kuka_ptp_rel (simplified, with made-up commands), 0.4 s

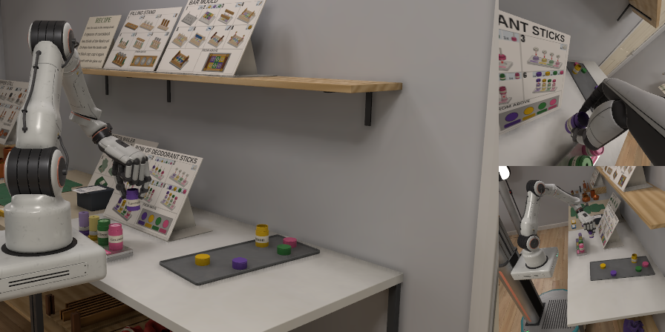R joints -57 26 102 -64 84 104, 463 358 169, 4 -3 -100, 64 -77 5, 21, tips 21 37 176, 21 94 178, 9 64 89, -14 61 80, -31 59 72. Torso joints 517. Base. Camera -337 -1416 626, 57 80 -19, 82 -58 1

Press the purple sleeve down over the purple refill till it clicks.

PTP_REL {A1 -9.50, A2 3.43, A3 -5.55, A4 1.19, A5 8.05, A6 1.81}
GRIP(5.5)
